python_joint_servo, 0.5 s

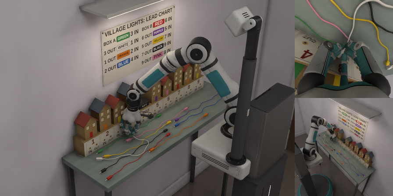R joints -25 29 108 -5 36 -43, 558 218 902, 14 0 -99, 31 95 4, 17, tips 0 -16 147, 16 -5 147, 10 13 147, -9 14 147, -16 -6 147. Torso joints 666. Base. Camera -800 1597 2229, 58 -64 -50, -74 -67 1
arm.servo_j([-0.436, 0.513, 1.881, -0.094, 0.623, -0.748])
arm.gripper.move(0.017)
arm.move_thumb(0.000, -0.016, 0.147)
arm.move_index(0.016, -0.005, 0.147)
arm.move_middle(0.010, 0.013, 0.147)
arm.move_ring(-0.009, 0.014, 0.147)
arm.move_little(-0.016, -0.006, 0.147)
torso.move(0.666)
base.move(0.000, 0.000, 0.000)

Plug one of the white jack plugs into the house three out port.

arm.servo_j([-0.466, 0.476, 1.986, -0.378, 0.404, -0.463])
arm.gripper.move(0.018)
arm.move_thumb(0.000, -0.016, 0.146)
arm.move_index(0.014, -0.004, 0.146)
arm.move_middle(0.010, 0.013, 0.146)
arm.move_ring(-0.017, -0.008, 0.138)
arm.move_little(-0.006, 0.015, 0.138)
